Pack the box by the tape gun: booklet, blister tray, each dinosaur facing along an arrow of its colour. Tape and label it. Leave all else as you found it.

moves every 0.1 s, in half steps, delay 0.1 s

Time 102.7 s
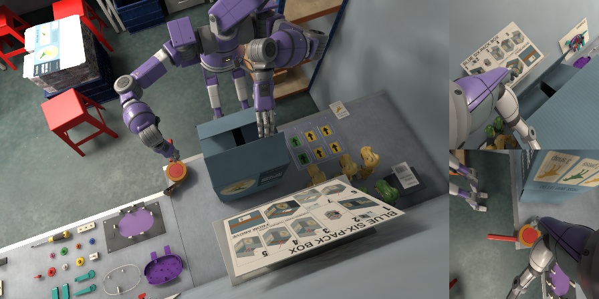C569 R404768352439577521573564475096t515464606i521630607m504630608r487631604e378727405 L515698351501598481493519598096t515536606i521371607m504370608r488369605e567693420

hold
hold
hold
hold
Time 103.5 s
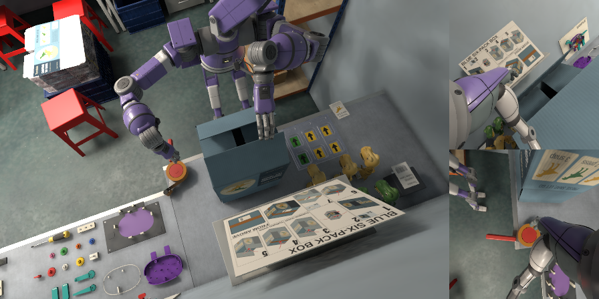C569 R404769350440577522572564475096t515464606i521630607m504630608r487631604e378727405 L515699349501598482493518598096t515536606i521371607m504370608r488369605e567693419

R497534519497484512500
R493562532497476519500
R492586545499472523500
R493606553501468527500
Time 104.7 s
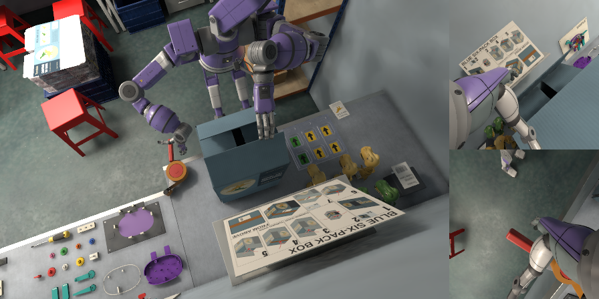C569 R400810369412547488547588506096t515464606i521630607m504630608r487631604e376738409 L515699349501598482493518598096t515536606i521371607m504370608r488369605e567693419

hold
R497510498500502500500
R494524498
R491540499
R488548497500502500500
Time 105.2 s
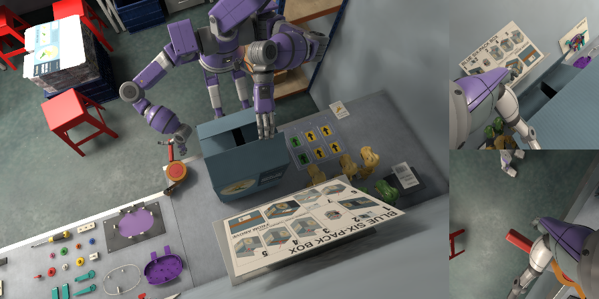C569 R400813369412547489547588506096t515464606i521630607m504630608r487631604e377739409 L515699349501598482493518598096t515536606i521371607m504370608r488369605e567693419

R481544497
R475530498
R468516498
R465506496
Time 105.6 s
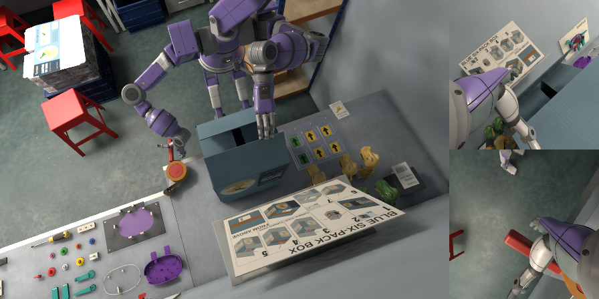C569 R396822369412547490546588505096t515464606i521630607m504630608r487631604e377742409 L515699349501598482493518598096t515536606i521371607m504370608r488369605e567693419

R466502497
R474502499
R484502499
R492500497
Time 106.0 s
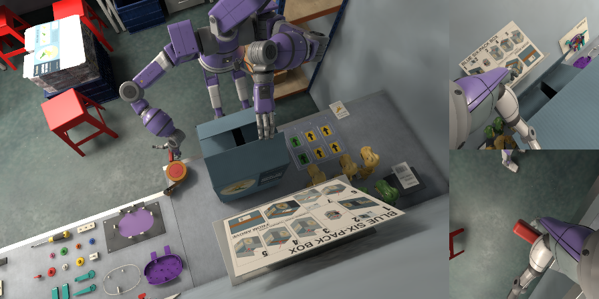C569 R389823368412547490547588505096t515464606i521630607m504630608r487631604e375741412 L515699349501598482493518598096t515536606i521371607m504370608r488369605e567693419

hold
hold
hold
Ri502495505m500496506r498496506
Rm500493506r499491507
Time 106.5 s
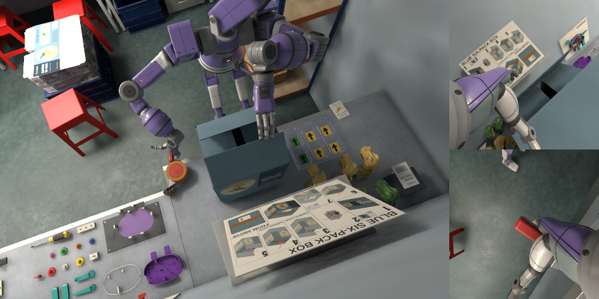C569 R388823368412547490547588505096t515464606i521630607m504630608r487631604e375740412 L515699349501598482493518598096t515536606i521371607m504370608r488369605e567693419

Ri502487507m499489506r498486507
Ri502486507m498490506r498486507
Ri504488506m498485504r495485506
Ri504485505m500485503r496485505
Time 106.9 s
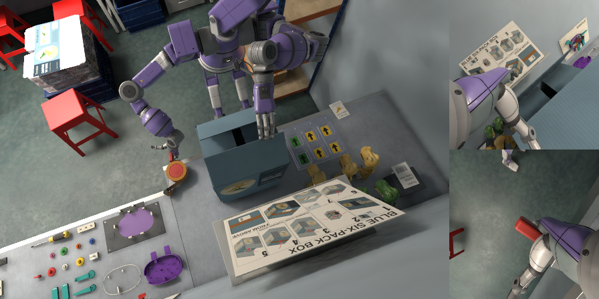C569 R388823368412547490547588505096t515464606i524615616m503618617r484615614e375740412 L515699349501598482493518598096t515536606i521371607m504370608r488369605e567693419

Ri503485504m502485503r498485504
Ri501485503m502486501r501485503
Ri500485502m501486501r502485502
Ri499485501m500486500r502485501
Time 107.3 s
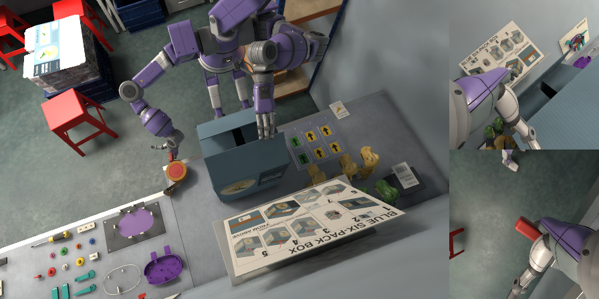C569 R388823368412547490547588505096t515463606i528597621m504598620r482596619e375740412 L515699349501598482493518598096t515536606i521371607m504370608r488369605e567693419

Ri498486500m500486499r502486500
Ri498486499m500486498r502486499
Ri498486498m501487497r502486498
Ri498486497m501487496r502486497
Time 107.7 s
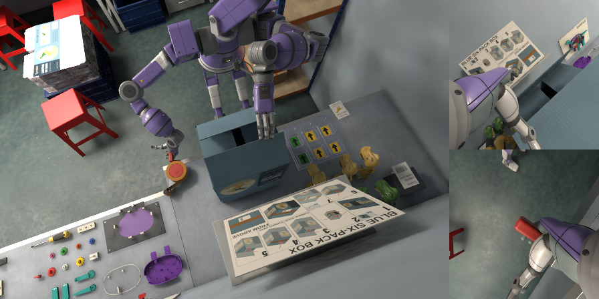C569 R388823368412547490547588505096t515463606i526579621m504580618r485577619e375740412 L515699349501598482493518598096t515536606i521371607m504370608r488369605e567693419

Ri498487496m500487495r502487496
Ri498487496m500488495r502487495
Ri498488495m500489494r502488494
Ri498488494m500489493r501488494
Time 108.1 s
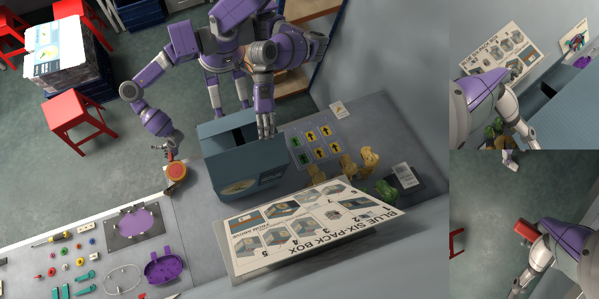C569 R388823368412547490547588505085t515464606i523562616m505565612r487560614e375740412 L515699349501598482493518598096t515536606i521371607m504370608r488369605e567693419

Ri499488494m500490493r501489493
Ri499489493m500490492r501489493
Ri499490492m500491492r502490492
Ri498490492m501492492r501491491
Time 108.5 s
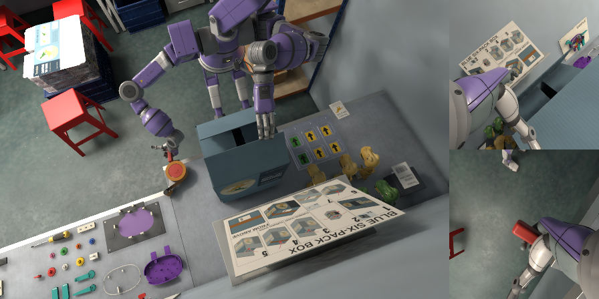C569 R388823368412547490547588506071t515463606i521547608m504551603r488546605e375740412 L515699349501598482493518598096t515536606i521371607m504370608r488369605e567693419

Ri499491491m500493491r501493492
Ri499492491m500493491
Ri498492491m500494491r500497498
Ri498493490m500495491r500497497
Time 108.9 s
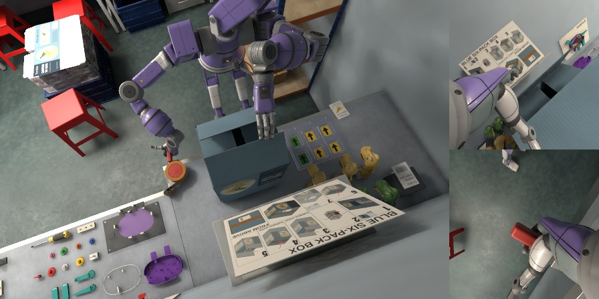C569 R388823368412547490546588506060t515464606i520536597m505542592r490538596e375740412 L515699349501598482493518598096t515536606i521371607m504370608r488369605e567693419

Ri498494490m500496490r500497497
Ri499495490m500496491
Ri500495490m500497491
Ri502496491m501498491
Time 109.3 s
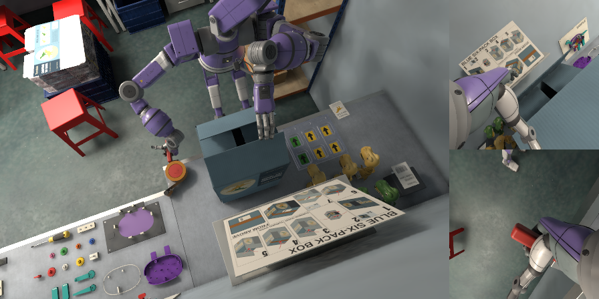C569 R388823368412547490547588505054t515464606i518529585m505536580r490535593e375740412 L515699349501598482493518598096t515536606i521371607m504370608r488369605e567693419

Ri502498494m501498491
Ri502500497m501499491
Ri501500498m501499491
Ri501500497m500500491
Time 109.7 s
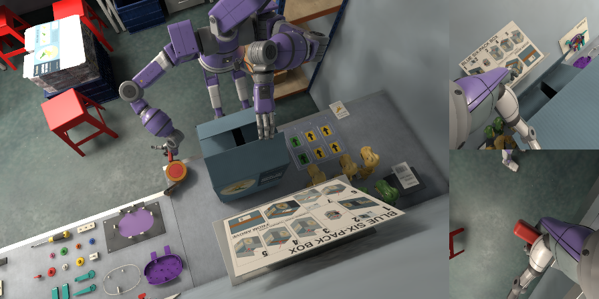C569 R388823368412547490547588505052t515464606i520526577m506534569r490534593e375740412 L515699349501598482493518598096t515536606i521371607m504370608r488369605e567693419

Ri501499497m500501494
Rm499503497
Rm498505501r500499498
Rm498506502r499498496
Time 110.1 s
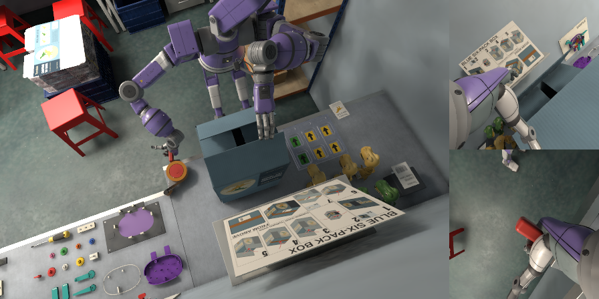C569 R388823368412547490547588505052t515464606i521525574m506535564r490534593e375740412 L515699349501598482493518598096t515536606i521371607m504370608r488369605e567693419

Rm499506502r499497496
Rm500506502
Rt500501500m501505500r500499500
hold
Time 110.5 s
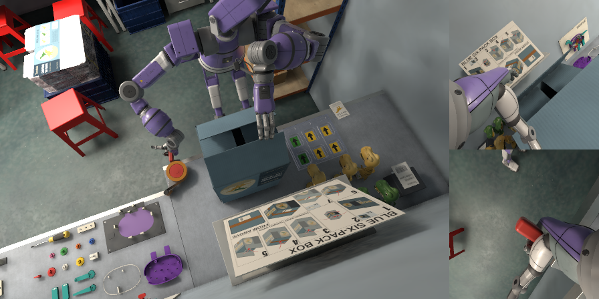C569 R388823368412547490546588505055t515464606i521525574m504542568r489532589e375740412 L515699349501598482493518598096t515536606i521371607m504370608r488369605e567693419

hold
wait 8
Rt488506506i497506502m500497494r503495490
Rt489508508m501497495
Rt492506506m501498494
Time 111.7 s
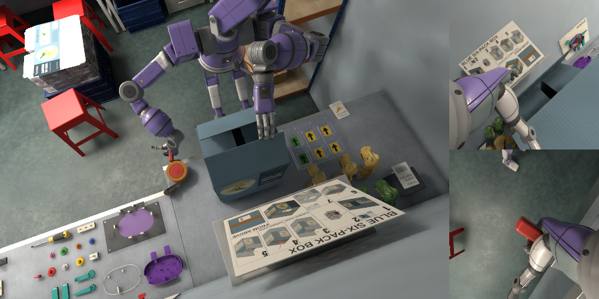C569 R388823368412547490546588505054t513465608i520526574m505542568r489531588e375741412 L515699349501598482493518598096t515536606i521371607m504370608r488369605e567693419

Rt503502502i499502501m501499493r500499499
Rt507499500m501500492r499500502
Rt507499500r499501503
Rm500501494r500501503
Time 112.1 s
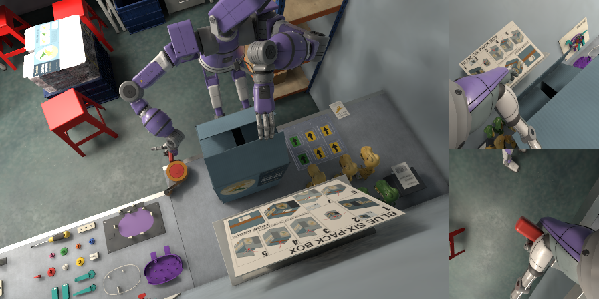C569 R388823368412547490546588506049t509471613i518531576m506539564r491527582e375741412 L515699349501598482493518598096t515536606i521371607m504370608r488369605e567693419

hold
hold
Rt488505501i502502497m499503500r501497491
Rt488506502m499505500r501496490
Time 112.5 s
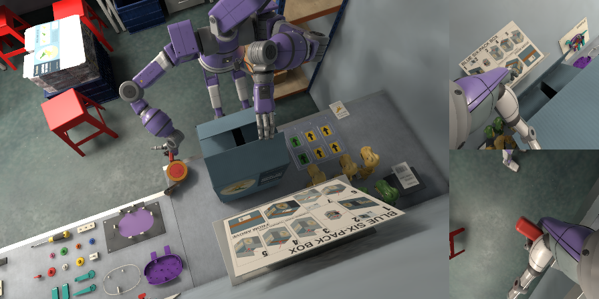C569 R388823368412547490546588506050t512470614i518532576m506539564r491528585e375741412 L515699349501598482493518598096t515536606i521371607m504370608r488369605e567693419

Rt492505502i501502497m499505500
Rt502502502i500502497r500499498
Rt506500502i500502497m500503497r500500501
Rt505501502i501502497m500501494
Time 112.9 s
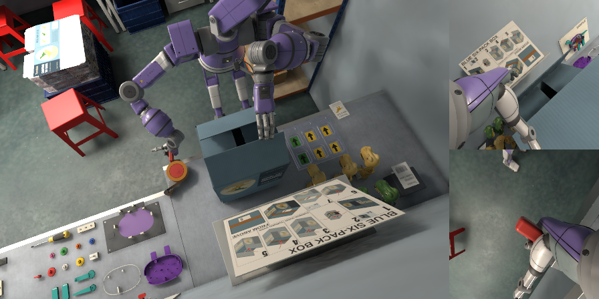C569 R388823368412546490546589506047t504476616i519535571m505542567r492525577e375741412 L515699349501598482493518598096t515536606i521371607m504370608r488369605e567693419

Rt501500500i501502497m501500493r500500501
hold
Rt497500499i500503497m501499498
Rt494502500m500500498
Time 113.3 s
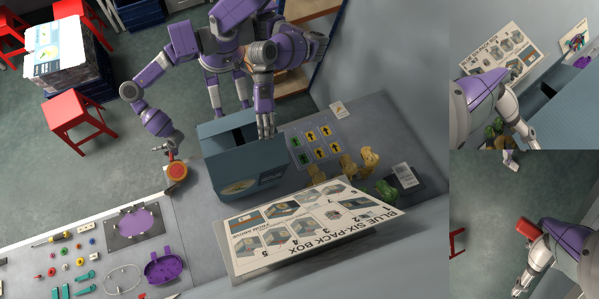C569 R388823368412547490546588506047t507477617i520537568m506540565r492526578e375741412 L515699349501598482493518598096t515536606i521371607m504370608r488369605e567693419

Ri500503497
Rt498501501i500503498m500502496
Rt499505502i500503498m500502495r500502496
Rt501514505i501503498r500500494
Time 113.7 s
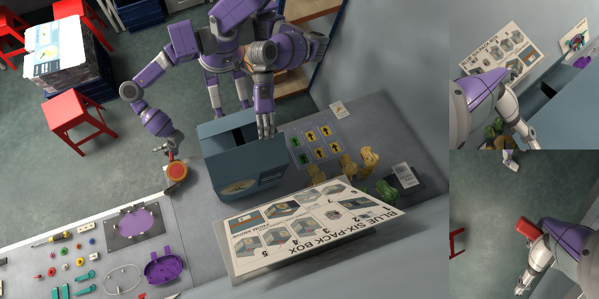C569 R388823368412547490546588506043t502482619i520540566m506540565r492526578e375741412 L515699349501598482493518598096t515536606i521371607m504370608r488369605e567693419

Rt502520504i501502497m500502494
Rt503517504
Rt501509501i501502496r500499499
Ri500502496m499501494
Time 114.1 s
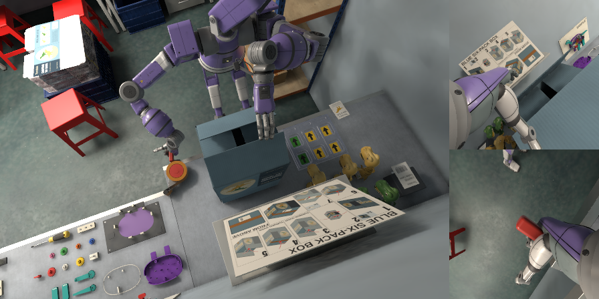C569 R388823368412546490546589506030t505496623i521541565m506541564r491527574e375741412 L515699349501598482493518598096t515536606i521371607m504370608r488369605e567693419

Rt498503500r500498499
Ri499502496
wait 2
Ri501501499m501500500
Ri501503498
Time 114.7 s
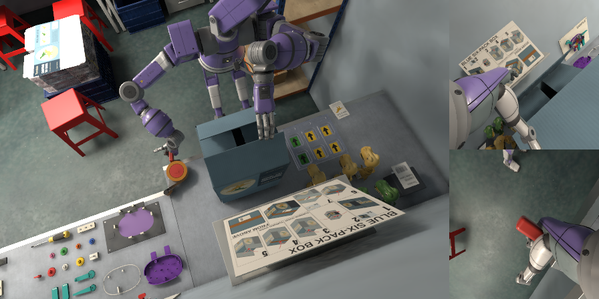C569 R388823368412546491546589506029t503497622i520541564m505540564r491526574e375741412 L515699349501598482493518598096t515536606i521371607m504370608r488369605e567693419

Ri502503498m502501500
Rm501501498
R499492502m501501496
R500482500i499502496m499501495
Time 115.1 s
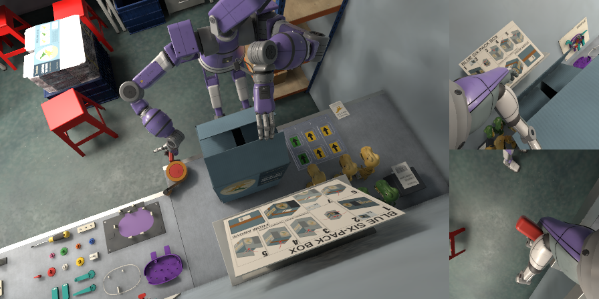C569 R388823368412546490546589506029t503497622i521541565m506540566r491526574e375741412 L515699349501598482493518598096t515536606i521371607m504370608r488369605e567693419

R500464500
R501446503
R499426504495502497500i500501499m500500499
R499412504496504495500i500502497m500500498
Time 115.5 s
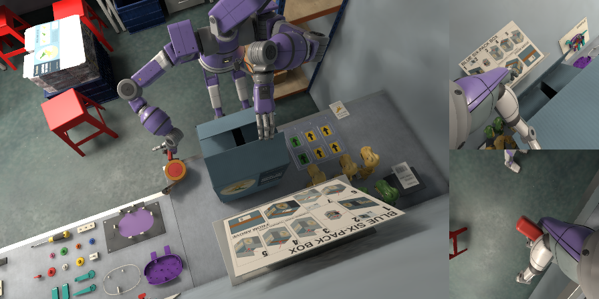C569 R388816368412546491546589507028t503497623i520541565m506540565r491526574e373738413 L515699349501598482493518598096t515536606i521371607m504370608r488369605e567693419

R504412498493510493500
R510426485489520488500m499501496 L500498500500502500500
R517450468483536482500i501502496m499502495 L500496500501504498500
R523468455481546475500 L500496500503504499500
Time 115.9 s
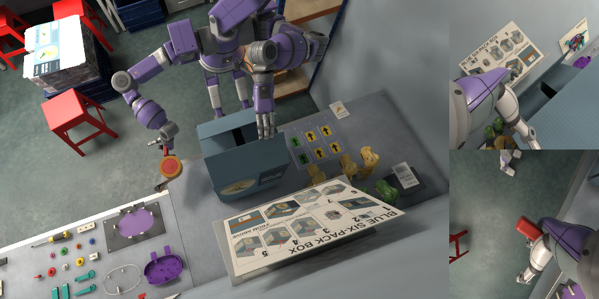C569 R389798367414550496550586500028t503497622i520541565m505540565r491526574e370732417 L515698349501598482494518598096t515536606i521371607m504370608r488369605e567693419

R529482445477554470500 L499494502503504499500
R530490441474556471500 L501494503503506499500
R527492441474556471500e510498485 L501494503
R528490444472556469500e506496492 L502494501500504500500
